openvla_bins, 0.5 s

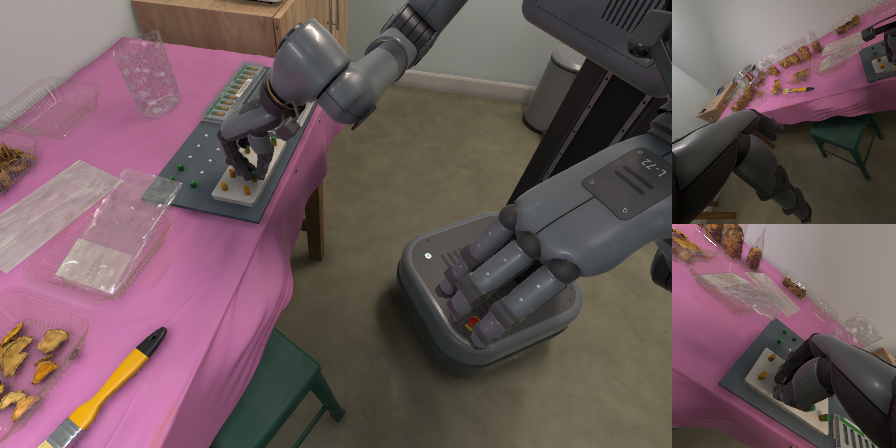R -137 -88 613, 0 63 77, -97 -20 16, 3, tips 17 36 124, 24 55 124, 6 56 125, -13 41 63. L 152 43 313, 0 62 78, 93 -29 24, 96, tips 17 13 122, 29 -106 123, 6 -107 125, -18 -107 121. Camera 1206, 1 -62 -78

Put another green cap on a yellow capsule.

128 127 127 128 128 128 31 128 124 128 128 133 128 128 133 128 128 128 128 128 128 128 128 128 128 255 128 128 128 128 128 128 128 128 128 128 128 128
